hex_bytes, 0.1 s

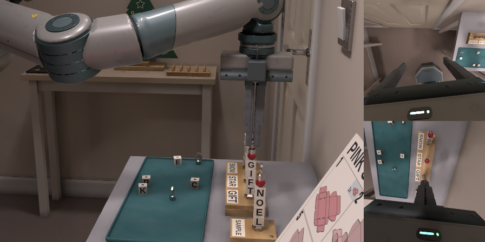R 136 322 931, 0 100 0, 99 0 -11, 3. L 80 154 1449, 0 100 0, 9 0 -100, 128. Camera 468, 0 29 96, 100 0 0

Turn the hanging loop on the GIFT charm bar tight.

8008008008038017F4FFF800800800800800800000
